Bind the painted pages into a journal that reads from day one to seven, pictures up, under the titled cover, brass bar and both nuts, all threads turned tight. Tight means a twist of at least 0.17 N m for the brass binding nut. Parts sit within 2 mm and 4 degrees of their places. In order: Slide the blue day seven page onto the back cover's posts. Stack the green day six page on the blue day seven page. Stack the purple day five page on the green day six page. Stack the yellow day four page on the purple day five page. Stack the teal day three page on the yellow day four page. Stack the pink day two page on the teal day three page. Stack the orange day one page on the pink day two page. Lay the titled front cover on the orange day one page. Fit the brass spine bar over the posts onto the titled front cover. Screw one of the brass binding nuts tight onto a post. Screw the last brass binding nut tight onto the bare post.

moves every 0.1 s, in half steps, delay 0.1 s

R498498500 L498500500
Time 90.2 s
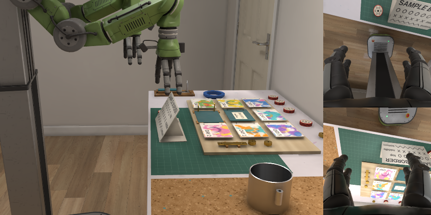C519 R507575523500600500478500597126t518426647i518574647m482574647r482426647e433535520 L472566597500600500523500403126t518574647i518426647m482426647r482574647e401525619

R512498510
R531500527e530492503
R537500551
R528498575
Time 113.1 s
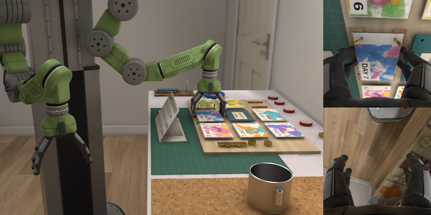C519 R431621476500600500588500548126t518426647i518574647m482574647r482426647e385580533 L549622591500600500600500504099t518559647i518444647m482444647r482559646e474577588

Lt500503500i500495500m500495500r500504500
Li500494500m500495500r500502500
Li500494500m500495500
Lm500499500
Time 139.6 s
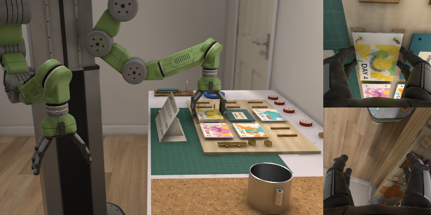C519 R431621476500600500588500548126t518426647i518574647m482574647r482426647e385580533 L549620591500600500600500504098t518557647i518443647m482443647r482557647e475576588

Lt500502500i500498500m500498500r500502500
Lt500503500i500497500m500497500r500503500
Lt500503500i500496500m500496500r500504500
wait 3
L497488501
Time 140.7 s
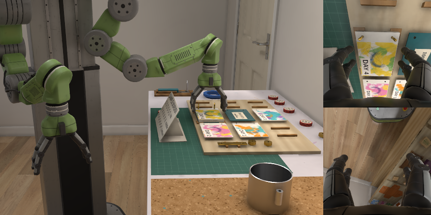C519 R431621476500600500588500548126t518426647i518574647m482574647r482426647e385580533 L551613591500600500600500504107t518562647i518439647m482439647r482562647e479571588

L585480503
L599496504
L603500505
L601500504
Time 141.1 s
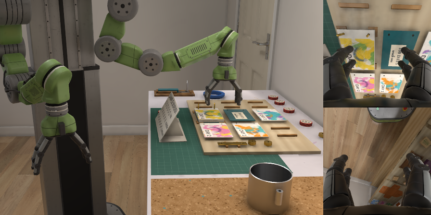C519 R431621476500600500588500548126t518426647i518574647m482574647r482426647e385580533 L569609591499600500600501504107t518562647i518439647m482439647r482562647e499567589

L601500504
L601498504
L601498504
L595504504
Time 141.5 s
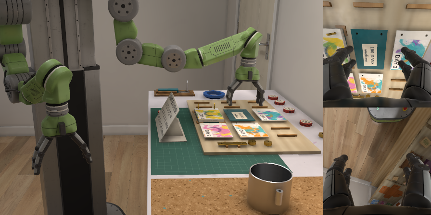C519 R431621476500600500588500548126t518426647i518574647m482574647r482426647e385580533 L592609592498600500600502504107t518562647i518439647m482439647r482562647e520562589

L589510505
L570516503
L546522502
L523522501
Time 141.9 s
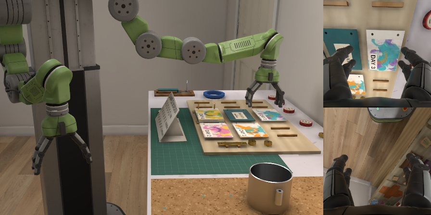C519 R431621476500600500588500548126t518426647i518574647m482574647r482426647e385580533 L608612593498600500600502504107t518562647i518439647m482439647r482562647e532556590

hold
hold
hold
hold
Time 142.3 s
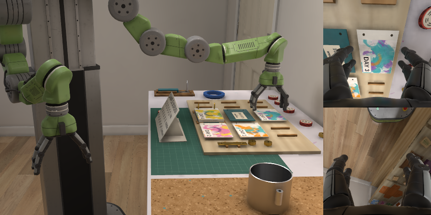C519 R431621476500600500588500548126t518426647i518574647m482574647r482426647e385580533 L611615593500600500600500504107t518562647i518439647m482439647r482562647e534556590

L497516503
L498532506
L499532504
L497524501
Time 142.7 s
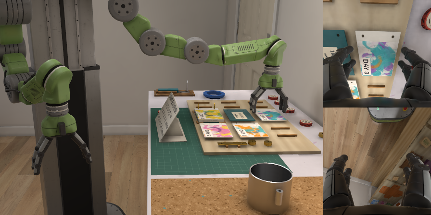C519 R431621476500600500588500548126t518426647i518574647m482574647r482426647e385580533 L611618593500600500600500504107t518562647i518439647m482439647r482562647e534557590

L496512499
hold
hold
Lt500496500i500502500m500502500r500497500
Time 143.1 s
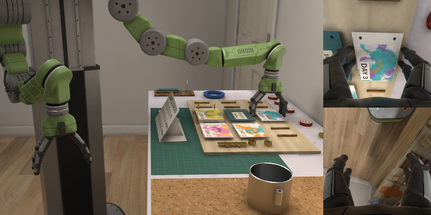C519 R431621476500600500588500548126t518426647i518574647m482574647r482426647e385580533 L611622593500600500600500504107t518562647i518438647m482439647r482562647e534558590

Lt500494500i500504500m500504500r500495500
Li500505500r500495500
Li500505500m500505500r500495500
Li500505500m500505500r500495500
Lt500502499i500501500m500501500r500499500
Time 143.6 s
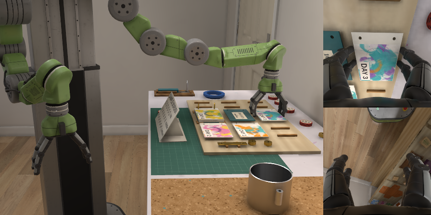C519 R431621476500600500588500548126t518426647i518574647m482574647r482426647e385580533 L611622593500600500600500504099t518557647i518443646m482443646r482557646e534558590

Lt500499500i500506501m500505501r500494501
Lt500494500i500512501m500512501r500488501
L497496501t500493501i500514501m500514501r500486501
L497480501r500486501
L496460501m500511501
L481442500
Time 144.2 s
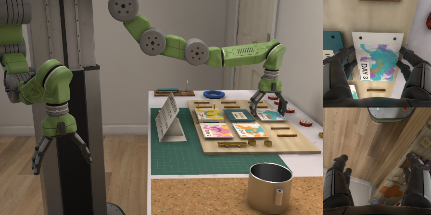C519 R431621476500600500588500548126t518426647i518574647m482574647r482426647e385580533 L611620593500600500600500504096t518556647i518445647m482445647r482556646e534558590

L458436500
L427456498
L401482496
Re501502498 L389498495e405534496
